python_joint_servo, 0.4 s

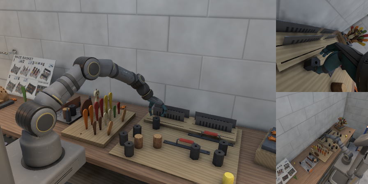R joints 12 55 -8 66 -35 40 75, 611 -238 93, 0 0 -100, 40 -92 0, 47, tips 13 10 104, 18 69 105, 3 69 105. Torso joints 584. Base. Camera -412 -593 657, 84 38 -38, 42 -91 1
arm.servo_j([0.208, 0.958, -0.134, 1.148, -0.605, 0.707, 1.304])
arm.gripper.move(0.047)
arm.move_thumb(0.013, 0.010, 0.104)
arm.move_index(0.018, 0.069, 0.105)
arm.move_middle(0.003, 0.069, 0.105)
torso.move(0.584)
base.move(0.000, 0.000, 0.000)

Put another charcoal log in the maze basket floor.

arm.servo_j([0.198, 1.010, -0.153, 1.143, -0.614, 0.664, 1.341])
arm.gripper.move(0.033)
arm.move_thumb(0.013, 0.015, 0.104)
arm.move_index(0.018, 0.061, 0.105)
arm.move_middle(0.004, 0.061, 0.105)
